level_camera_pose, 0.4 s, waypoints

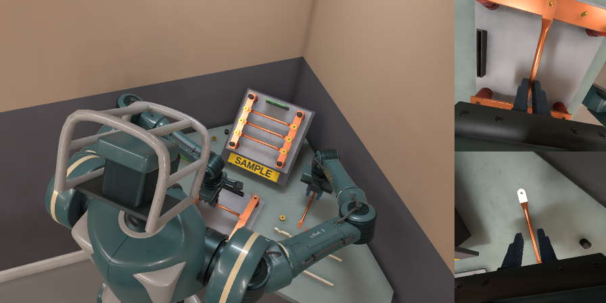R 326 1129 711, -1 100 1, 88 1 -47, 26. L -26 1115 668, 2 100 0, -47 1 -88, 9. Base. Camera 1178, 1 78 62, 100 -2 0
R582782428499600501588501453026 L493779417502600500453501412009 B500500500

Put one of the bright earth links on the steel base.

R581782428 L493780417502600500453501412000
